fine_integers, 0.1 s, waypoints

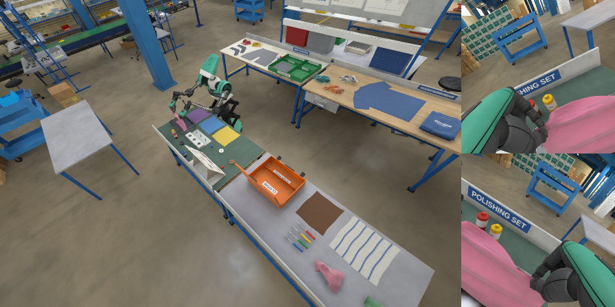R 664 -123 176, 16 18 -97, 99 4 17, 0, tips 15 45 124, 16 57 127, 6 45 63, -10 43 56, -22 42 51. L 677 65 179, 18 -22 -96, -98 -3 -18, 0, tips 16 -39 123, 16 -54 124, 7 -45 63, -11 -43 56, -22 -42 51. Base. Camera 1342 1902 1656, -36 -52 -78, -72 68 -12
66430,-12342,17566,-21405,-22569,-3784,0,1543,4478,12375,1576,5670,12680,616,4489,6281,-1006,4276,5571,-2177,4179,5089,67722,6489,17855,21843,-21674,4420,0,1595,-3877,12303,1648,-5422,12381,665,-4491,6252,-1051,-4321,5582,-2212,-4219,5131,0,0,0

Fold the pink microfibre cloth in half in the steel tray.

66430,-12342,22566,-21465,-22688,-4278,0,2119,8427,9848,2570,1023,9715,615,4488,6266,-1020,4300,5533,-2114,4097,5121,67722,6489,22855,21929,-21845,4834,0,1721,-5103,11853,1847,-4221,11881,651,-4418,6379,-978,-4260,5626,-2172,-4216,5134,8,-42,-1
